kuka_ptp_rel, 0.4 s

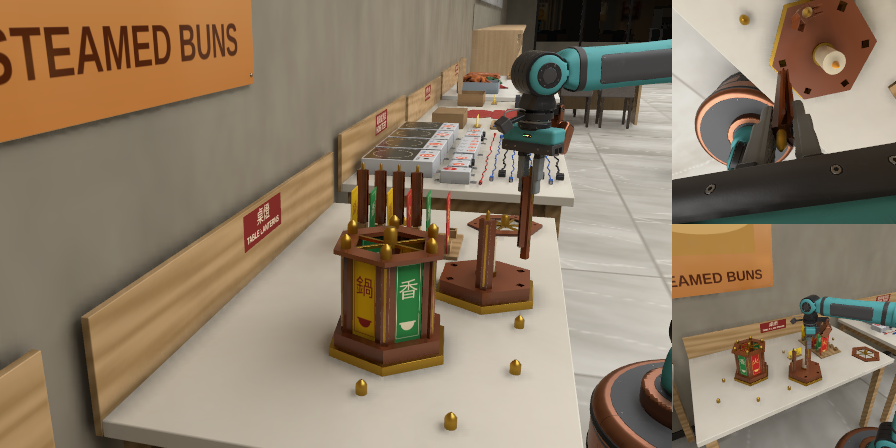R joints -30 -11 104 0 86 146, 482 243 256, 0 -1 -100, 90 -44 0, 17. Camera 417 1602 580, 32 -90 -29, -94 -33 0

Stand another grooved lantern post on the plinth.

PTP_REL {A1 -0.14, A2 0.13, A3 0.33, A4 0.00, A5 -0.46, A6 0.14}
GRIP(0.0)
